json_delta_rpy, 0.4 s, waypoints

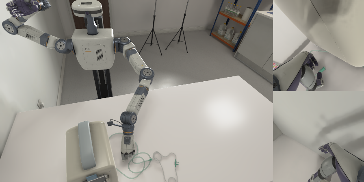R 293 -265 1414, 87 47 15, 48 -88 0, 96, tips 15 -12 123, 21 106 124, 4 106 125, -13 107 122, -28 104 102. L 785 176 766, 14 -2 -99, -98 12 -14, 12, tips 17 -28 106, 17 -66 107, 6 -43 74, -10 -40 66, -21 -39 59. Camera 1162 168 1628, -72 11 -69, 12 99 3

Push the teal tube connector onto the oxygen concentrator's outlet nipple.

{"right": {"position": {"x": 0.1, "y": -0.1, "z": -0.1}}, "left": {"position": {"x": 0.5, "y": 1.0, "z": -5.8}, "rotation": {"roll": 0.0, "pitch": -0.1, "yaw": 0.5}, "thumb": {"thumb_x": 0.0, "thumb_y": 0.2, "thumb_z": 0.1}, "index": {"index_x": -0.3, "index_y": 0.0, "index_z": -0.1}, "middle": {"middle_x": -0.1, "middle_y": -0.1, "middle_z": 0.2}, "ring": {"ring_x": -0.1, "ring_y": 0.2, "ring_z": 0.4}, "little": {"little_x": 0.2, "little_y": 0.0, "little_z": -0.1}}}
